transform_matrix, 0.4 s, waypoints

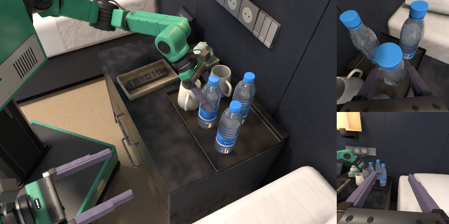R 473 -156 329, 64 76 -10, 76 -65 -3, 80. L 588 241 133, 68 -14 -72, -20 -98 0, 55. Camera 633 -335 789, -20 59 -79, 95 32 0
right matrix: 0.085 0.761 0.644 0.473 0.057 -0.649 0.759 -0.156 0.995 -0.028 -0.098 0.329; gripper: 0.080
left matrix: 0.704 -0.200 0.682 0.588 -0.144 -0.980 -0.139 0.241 0.696 0.000 -0.718 0.133; gripper: 0.055

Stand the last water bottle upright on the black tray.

right matrix: 0.083 0.761 0.644 0.473 0.056 -0.649 0.759 -0.157 0.995 -0.027 -0.097 0.329
left matrix: 0.704 -0.200 0.682 0.587 -0.144 -0.980 -0.138 0.241 0.696 -0.001 -0.718 0.130; gripper: 0.045
